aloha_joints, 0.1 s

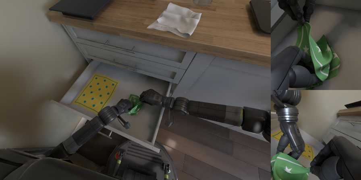R joints 77 32 -108 98 55 13 3, 430 75 582, 11 61 -78, 17 77 62, 0, tips 12 39 125, 17 49 125, 4 46 125, -12 47 121, -28 49 110. L joints 2 31 -27 121 7 -56 17, 382 157 490, 4 2 -100, -92 38 -3, 0, tips 15 -40 126, 21 -54 126, 4 -50 127, -13 -47 122, -28 -49 109. Torso joints 110. Base. Head 14 46. Camera 209 20 1154, 44 17 -88, 23 -97 -7
[0.032, 0.537, -0.467, 2.119, 0.114, -0.971, 0.302, 0.00, 0.015, -0.040, 0.126, 0.021, -0.054, 0.126, 0.004, -0.050, 0.127, -0.013, -0.047, 0.122, -0.028, -0.049, 0.109, 1.337, 0.565, -1.886, 1.715, 0.959, 0.219, 0.044, 0.00, 0.012, 0.039, 0.125, 0.017, 0.049, 0.125, 0.004, 0.046, 0.125, -0.012, 0.047, 0.121, -0.028, 0.049, 0.110, 0.110, 0.000, 0.000, 0.000, 0.244, 0.804]

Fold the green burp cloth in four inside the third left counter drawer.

[0.039, 0.531, -0.471, 2.111, 0.113, -0.975, 0.300, 0.00, 0.017, -0.064, 0.117, 0.020, -0.042, 0.121, 0.005, -0.042, 0.123, -0.013, -0.047, 0.122, -0.028, -0.049, 0.109, 1.338, 0.565, -1.886, 1.715, 0.959, 0.219, 0.045, 0.00, 0.018, 0.062, 0.115, 0.019, 0.036, 0.120, 0.005, 0.041, 0.122, -0.012, 0.047, 0.121, -0.028, 0.050, 0.110, 0.110, 0.000, 0.000, 0.000, 0.244, 0.804]
